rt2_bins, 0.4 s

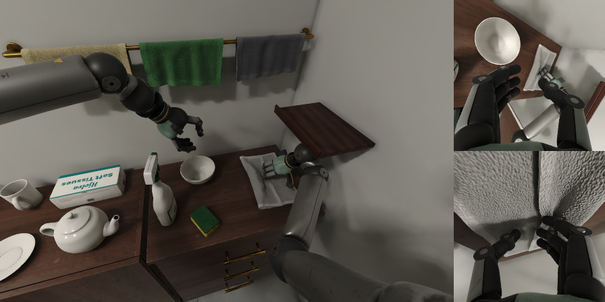R 660 -286 24, 43 24 -87, -12 97 21, 26, tips 0 -24 144, 23 29 146, 0 19 146, -23 19 146. L 639 29 271, 30 -47 -83, 32 -77 55, 30, tips 0 24 145, 23 -23 147, 0 -23 147, -23 -23 147. Base. Head -8 42. Camera 137 -11 657, 73 -10 -67, -14 -99 0

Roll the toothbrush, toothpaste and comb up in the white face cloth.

0 128 128 128 132 129 128 196 128 128 128 128 133 128 128 131 128 128 131 128 128 128 128 128 128 128 194 128 128 128 128 128 128 128 128 128 128 128 128 128 128 128 128 128
